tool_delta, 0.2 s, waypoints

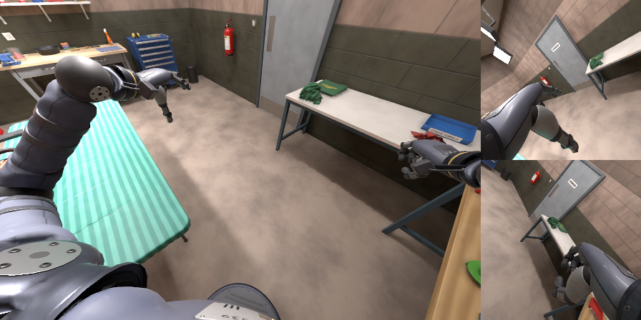R 476 353 315, 17 94 30, 16 -33 93, 11, tips 17 28 106, 18 66 108, 7 43 74, -10 40 66, -22 39 60. L -189 229 461, 17 88 44, -32 47 -82, 96, tips 15 13 123, 24 -106 124, 6 -106 126, -10 -40 66, -22 -39 60. Base. Camera 1556, 0 72 69, 100 0 0

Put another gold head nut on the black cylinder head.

R500502503501500500501t500500500i499500500m500500500r500500499l500500500 L500498503499500501500t500500500i500500500m500500500r500500499l501500500 B474500498
